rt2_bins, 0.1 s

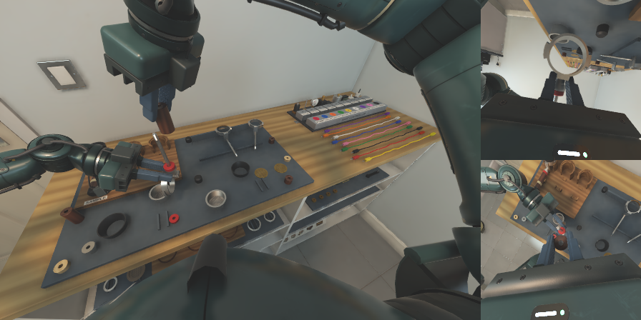R 384 91 330, 29 41 -87, 84 -54 3, 23. L 401 132 151, 0 -90 -43, 100 0 1, 20. Base. Camera 110 -11 457, 71 -10 -70, -14 -99 0

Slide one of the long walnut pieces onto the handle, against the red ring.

0 127 130 128 128 128 128 255 128 128 128 128 128 128 255 128 128 128
